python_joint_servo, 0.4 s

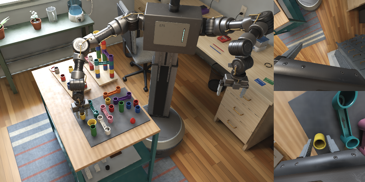R joints 74 53 -109 66 -58 3 77, 493 -534 43, 0 0 -100, -47 88 0, 48. L joints 130 32 -129 91 -75 32 142, 539 329 420, 1 0 -100, 0 100 0, 110. Torso joints 858. Base. Camera 1524 -93 1368, -70 -6 -71, -11 99 3
right.servo_j([1.288, 0.925, -1.897, 1.154, -1.009, 0.059, 1.352])
right.gripper.move(0.048)
left.servo_j([2.261, 0.564, -2.246, 1.593, -1.303, 0.564, 2.473])
left.gripper.move(0.110)
torso.move(0.858)
base.move(0.000, 0.000, 0.000)

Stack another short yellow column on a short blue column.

right.servo_j([1.286, 0.930, -1.894, 1.161, -1.005, 0.053, 1.355])
right.gripper.move(0.025)
